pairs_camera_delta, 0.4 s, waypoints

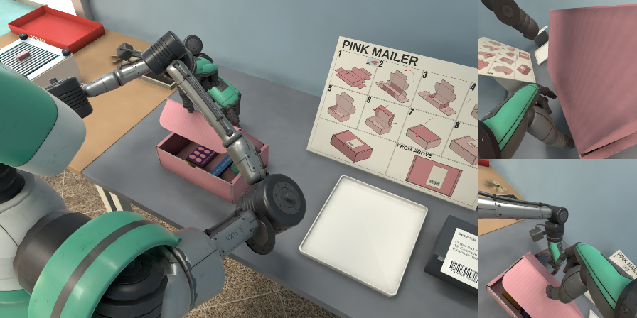R -98 -140 933, 7 65 76, 33 -73 60, 32, tips 15 14 124, 15 79 125, 7 44 74, -10 40 66, -21 39 60. L -43 -90 1101, 1 75 67, -82 -37 43, 62, tips 15 6 124, 15 -99 125, 7 -43 74, -10 -41 66, -21 -39 60. Base. Camera 783, -5 -69 -72

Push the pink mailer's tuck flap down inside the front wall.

R: position x=-8 y=+42 z=+15 grip=+1 thumb thumb_x=+0 thumb_y=+0 thumb_z=+0 index index_x=+0 index_y=+0 index_z=+0 middle middle_x=+0 middle_y=+0 middle_z=+0 little little_x=-1 little_y=+0 little_z=-1 | L: position x=-8 y=+7 z=-4 grip=-1 thumb thumb_x=+0 thumb_y=+0 thumb_z=+0 index index_x=+0 index_y=+0 index_z=+0 middle middle_x=+0 middle_y=+0 middle_z=-1 ring ring_x=+0 ring_y=+1 ring_z=-1 little little_x=+0 little_y=+0 little_z=+0 | base forward=+0 left=+0 turn_left=+0.0
